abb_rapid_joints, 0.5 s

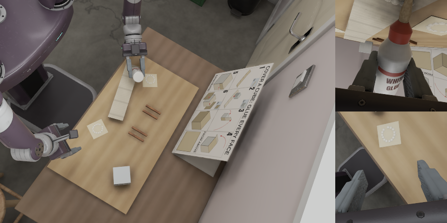R joints 23 27 9 119 46 40 57, 394 -218 137, 10 46 -88, 87 -47 -15, 80. L joints 22 33 46 102 -73 -64 -1, 446 141 77, 56 -69 -45, 78 63 0, 41. Torso joints 676. Base. Camera 661 -338 1136, -3 36 -93, 86 48 16
T_ROB_R: MoveAbsJ [22.8,27.1,9.5,119.2,46.3,39.5,57.2], vmax, fine, tool0;
T_ROB_R: g_MoveTo 80.2;
T_ROB_L: MoveAbsJ [22.5,33.2,45.9,101.7,-73.0,-63.8,-1.1], vmax, fine, tool0;
T_ROB_L: g_MoveTo 40.7;
Set_torso [676.1];
Set_base [0.0,0.0,0.0];

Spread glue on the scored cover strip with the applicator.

T_ROB_R: MoveAbsJ [22.9,27.0,9.5,119.3,46.3,39.6,57.2], vmax, fine, tool0;
T_ROB_L: MoveAbsJ [13.9,31.1,45.7,102.2,-65.1,-63.9,0.3], vmax, fine, tool0;
T_ROB_L: g_MoveTo 30.7;
Set_base [0.0,0.2,0.0];
